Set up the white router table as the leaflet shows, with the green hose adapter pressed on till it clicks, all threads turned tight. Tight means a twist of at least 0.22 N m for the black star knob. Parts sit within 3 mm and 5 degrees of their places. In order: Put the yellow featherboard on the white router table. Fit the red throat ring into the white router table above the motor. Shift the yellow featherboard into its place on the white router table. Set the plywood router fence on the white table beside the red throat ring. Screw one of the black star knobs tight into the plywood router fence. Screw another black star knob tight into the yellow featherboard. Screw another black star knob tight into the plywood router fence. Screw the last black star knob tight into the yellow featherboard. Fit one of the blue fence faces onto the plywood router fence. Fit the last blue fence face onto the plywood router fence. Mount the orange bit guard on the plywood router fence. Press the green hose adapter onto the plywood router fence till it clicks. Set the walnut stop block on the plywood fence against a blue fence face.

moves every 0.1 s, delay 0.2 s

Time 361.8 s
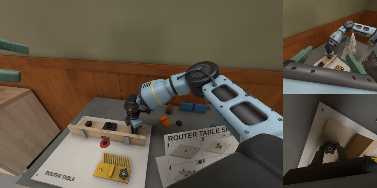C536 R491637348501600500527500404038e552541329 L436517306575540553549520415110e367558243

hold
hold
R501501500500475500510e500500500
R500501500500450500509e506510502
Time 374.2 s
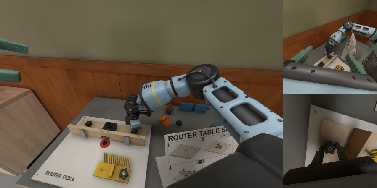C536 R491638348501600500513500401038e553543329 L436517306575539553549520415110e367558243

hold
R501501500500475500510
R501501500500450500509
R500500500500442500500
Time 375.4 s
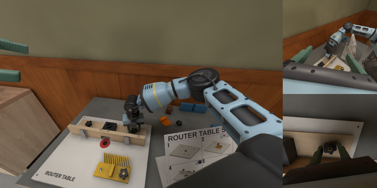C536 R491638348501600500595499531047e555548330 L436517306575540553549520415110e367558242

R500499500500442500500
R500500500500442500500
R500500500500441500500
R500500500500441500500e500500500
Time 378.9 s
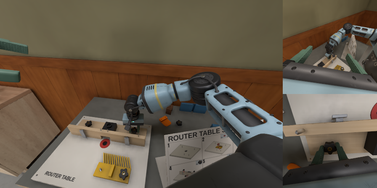C536 R491638348501600500403501525037e557550330 L436517306575540553549520415110e367558242

R500501499500555500500
R500501499500555500500
R500501499500556500500
R500501499500556500500e498497500
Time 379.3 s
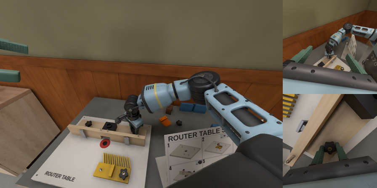C536 R491638348501600500453501588037e556549330 L436517306575540553549520415110e367558242

R500501499501556500500
R500501499501556500500
R500501500501556500500
R500501500501556500500
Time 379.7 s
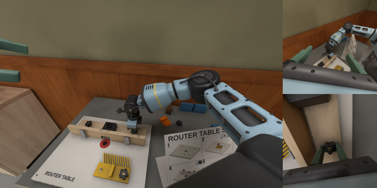C536 R491638348501600500535500594037e556548330 L436517306575540553549520415110e367558242

R500500500500553500500e498496499
R500500499500541500500
R500500500500488500500
hold
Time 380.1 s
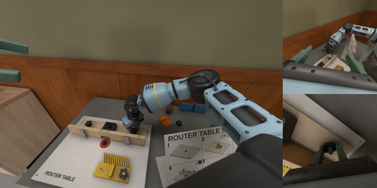C536 R491638348501600500588499547037e555548330 L436517306575539553549520415110e367558242

hold
hold
hold
R500500501500497500517
hold
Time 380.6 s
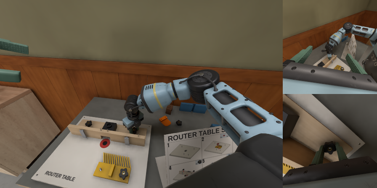C536 R491638348501600500577499564036e556548330 L436517306575540553549520415110e367558243

R500500500
hold
R500496500
R500484500
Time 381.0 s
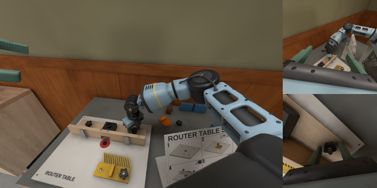C536 R491638348501600500576499566053e556548330 L436517306575540553549520415110e367558242

R500474500
R500472500
R501477500
R501488499
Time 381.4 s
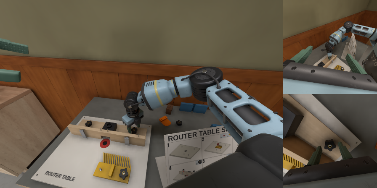C536 R491630349501600500575499566053e558543330 L436517306575539553549520415110e367558242

R500497500
hold
hold
R512500505506495501500
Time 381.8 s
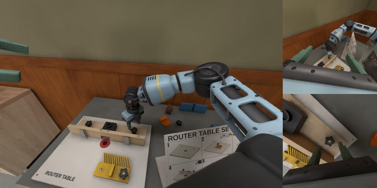C536 R491626348501600500575499566053e558542329 L436517306575540553549520415110e367558242

R527500510512489503500
R540499514515483504500
R547499516516480503503
R549499517515478501500
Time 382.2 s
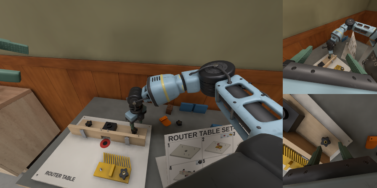C536 R499626351498599512568493573053e571539328 L436517306575539553549520415110e367558242

R550499516512478499503
R550500515508479495500e549507483
R551500515506480492500e543510482
R552500515502479490500e540511480
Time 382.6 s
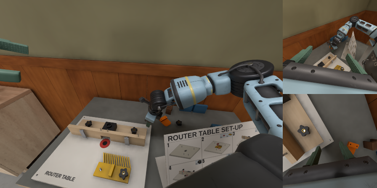C536 R521625358491595530540476588059e594539322 L436517306575539553549520415110e367558243

R552499514498479490503e536509479
R552501512493479491500e527505482
R551502510488479492500e519501486
R547500510485480493500
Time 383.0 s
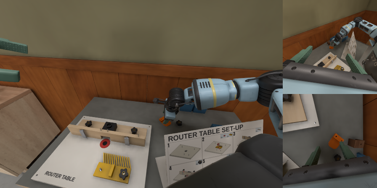C536 R544625363495596527507473596062e609543313 L436517306575539553549520415110e367558242

R543502508484482494500
R529507505488487496500
R514511503494493497500
R505509501498497498500
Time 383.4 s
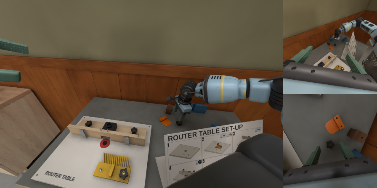C536 R564626366499600504479496598062e612544311 L436517306575540553549520415110e367558242

hold
hold
R501513501
R502527502
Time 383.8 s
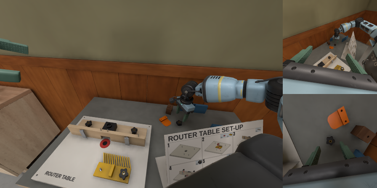C536 R566629367500600500474500597062e611545312 L436517306575540553549520415110e367558242

R503532501
R501529501500500501500
R500524500e493507506
R500519500
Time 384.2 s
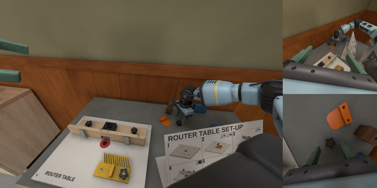C536 R567640367501600500474500597062e608550314 L436517306575540553549520415110e367558242

R500510501500500500500
hold
hold
R500500499500500500463
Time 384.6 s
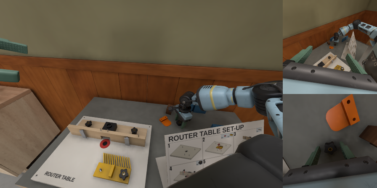C536 R568646367500600500474500597062e607551315 L436517306575540553549520415110e367558242

hold
hold
hold
hold
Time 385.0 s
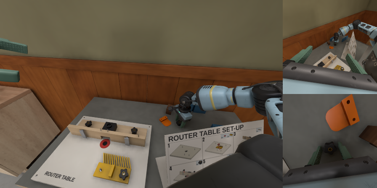C536 R568646367500600500474500597038e607551315 L436517306575540553549520415110e367558242

hold
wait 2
R498486500501499500500
R494471499502496499500
R482462497506489499500
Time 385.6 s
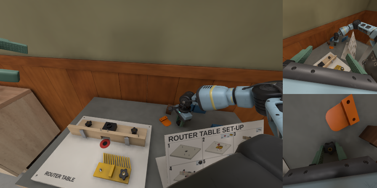C536 R567644367500600501474499597036e607550314 L436517306575540553549520415110e367558242

R471460494509481498500
R464459494512477498500
R460460494513475498500e497482500
R458464492512474498500e492482503
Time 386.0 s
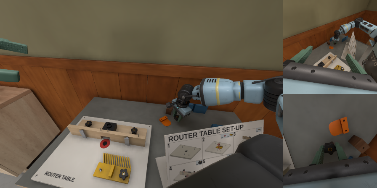C536 R556626365500599514451488586036e610543312 L436517306575540553549520415110e367558242

R456467490510474498500e489484505
R453473486509472498500e484486508
R451480483507471497500
R449487481505471496500
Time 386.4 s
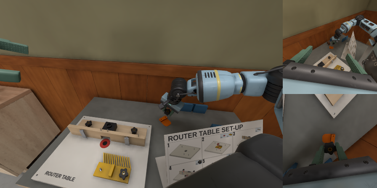C536 R536612362495595529420478556036e604536315 L436517306575540553549520415110e367558242

R448493478503471496500
R448498475503471496500e464491515
R449501473502471496500e462491513
R451501471502471495500e461493512
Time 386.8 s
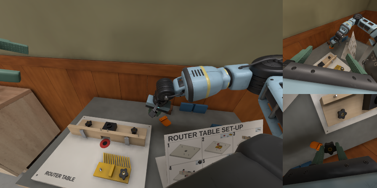C536 R513608353487594531403482515036e591532321 L436517306575540553549520415110e367558242

R453500469502471496500e461494509
R455502466502471496500
R455499465503471496500
R457504463502471495500
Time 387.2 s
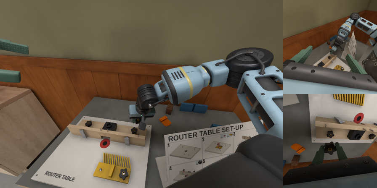C536 R491608340481594527405489470036e573529326 L436517306575540553549520415110e367558242

R458507461500471494500
R462512460499470492500e451502499
R464516459497469491500e449505497
R467521459495470489500
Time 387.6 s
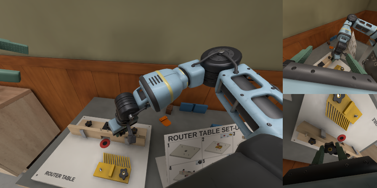C536 R472611323480596518427498431036e553529327 L436517306575540553549520415110e367558242

R470524459495470487500
R473523462495472487500
R477523466495475489500
R485521479497484493500
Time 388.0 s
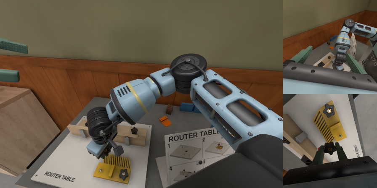C536 R459621305493600504464501407036e530536323 L436517306575540553549520415110e367558242

R494517491499493497500
R499510498
R500504500500499500500
hold
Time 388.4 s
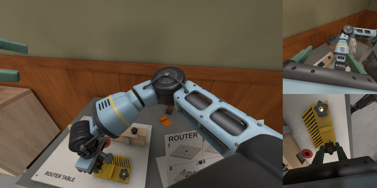C536 R455628299500600500479500402036e521543320 L436517306575540553549520415110e367558242

hold
hold
hold
R501499501
hold
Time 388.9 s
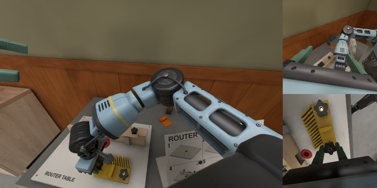C536 R455629299500600500480500402036e521543320 L436517306575540553549520415110e367558242

hold
hold
R500503500
R499505499
R499506499
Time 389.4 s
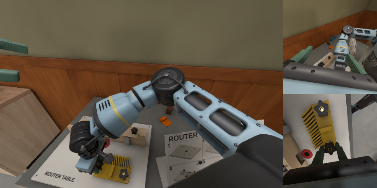C536 R455629300500600500480500402036e521543320 L436517306575540553549520415110e367558242

R500505500
R500505500
R500504500
hold
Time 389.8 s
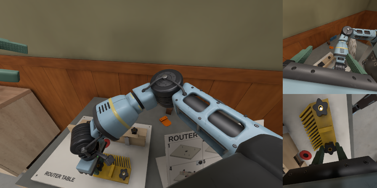C536 R455631299500600500480500402036e521545320 L436517306575540553549520415110e367558242

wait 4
R500501499
R500502499
R500503499
R500505500
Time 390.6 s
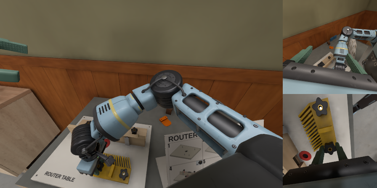C536 R455632299500600500480500402036e520545320 L436517306575540553549520415110e367558242

R500506500
R500506500
R500505500
R500505500
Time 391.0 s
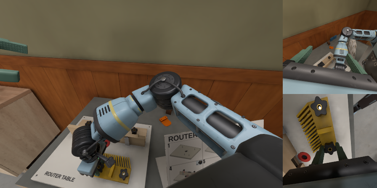C536 R455634299500600500480500402036e520547320 L436517306575540553549520415110e367558242

R500505500
R499504500
R499505500
R499505500501500500500
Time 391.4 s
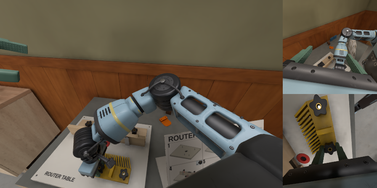C536 R455636299500600500480500402036e520548320 L436517306575540553549520415110e367558242

R499500500
hold
hold
hold
